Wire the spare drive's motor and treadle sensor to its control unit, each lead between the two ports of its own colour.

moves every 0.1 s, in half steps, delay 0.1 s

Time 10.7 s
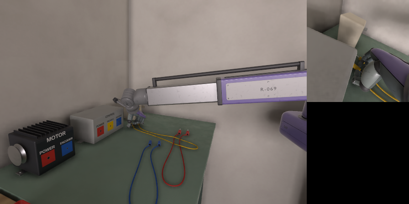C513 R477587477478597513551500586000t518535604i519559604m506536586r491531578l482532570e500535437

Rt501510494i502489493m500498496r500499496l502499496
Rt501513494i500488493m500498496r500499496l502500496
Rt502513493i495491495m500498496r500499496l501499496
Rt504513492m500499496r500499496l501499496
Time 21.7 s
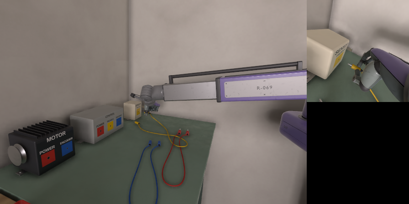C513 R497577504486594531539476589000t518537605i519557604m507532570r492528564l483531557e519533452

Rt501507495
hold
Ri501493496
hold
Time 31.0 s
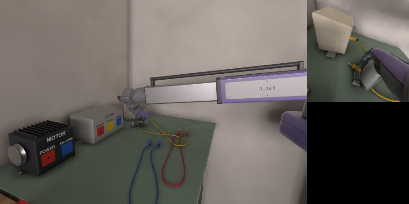C513 R483587484482597518572500569000t518534604i519559604m506537587r491531578l482533570e498535444

Rt500506496i501494496m500498496r500499496l501499498
Rt501511493i502490493l502499496
Rt501512493m500498496r500499496
Rt502513494i503488493m500498496r500499496l502500496
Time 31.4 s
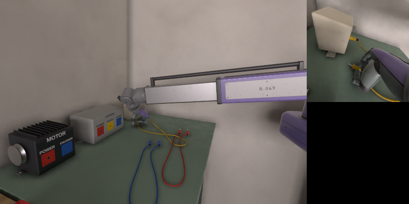C513 R483587484482597518572500569000t518535603i519558603m506535584r491531576l482532568e498535444

Rm500498496r500499496l501500496
Rt501512493m500499496r500499496
Rm500499496r500499496l501499496
Rm500499496r500499496l501500496
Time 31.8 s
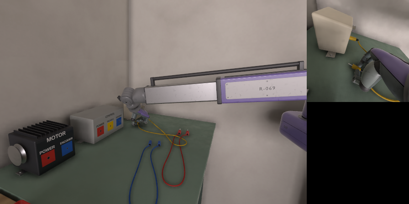C513 R483587484482597518572500569000t518536604i519557603m506533580r492530572l483531563e498535444

Rm500499496r500499496
R502496502m500499496r500499496l500500497
R502482502m500499496r500500496l500500498
R502460498
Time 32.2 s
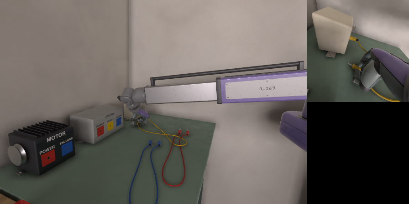C513 R483587484482597518572500569000t518536604i519557603m507532575r492528568l484531559e498535444

R502428479500494500500m500500497r500500497
R501408459500486500500
R501416428500480500500
R497440400500476500500m500501498r500501498
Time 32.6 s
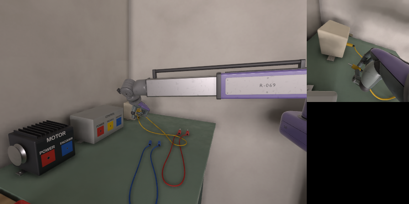C513 R483574480482597517569500573000t518536604i519557604m507532572r492528565l483531557e500524440

R493466383500474500500
R489488380500474500500
R479512384500474500500
R469530392500474500500
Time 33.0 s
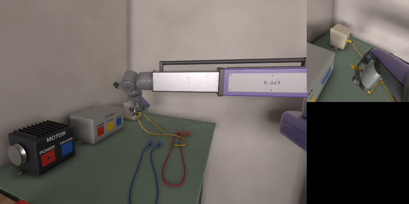C513 R482566457479597514555500584000t518536604i519557604m507533570r492529565l483531557e504517419

R458544419498478500500
R451548453498486500500
R457536483
R469520500
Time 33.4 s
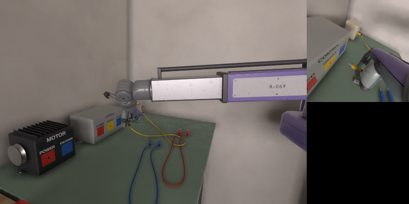C513 R473574440477597511542499591000t518536604i519557604m507533570r492529565l483531557e501524405

R487504507498498502500
hold
hold
R502498500
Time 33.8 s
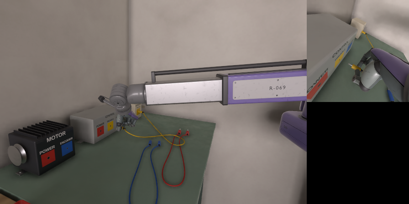C513 R469577440477597510541500591000t518536604i519557604m507533570r492529565l483531557e497526405

hold
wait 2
R493498504500500498500
R485498505499500496500
R479498509499500496500
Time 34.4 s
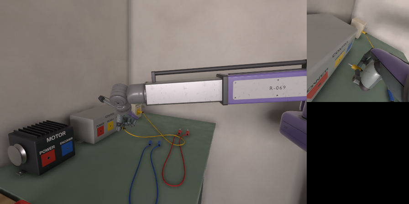C513 R468577440477597510541500591000t518536604i519557604m507533570r492529565l483531557e497526405

R482498510
R484498510t501512491r500500498
R487498507
R491496506
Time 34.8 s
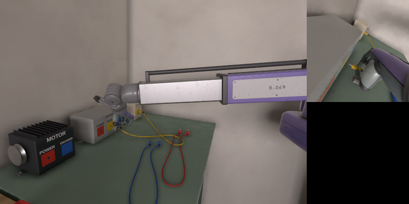C513 R464577442479597510541500591000t518536604i519557604m507533570r492529564l483531557e492526407

R493496506
R495498503
R495498503
R495498503
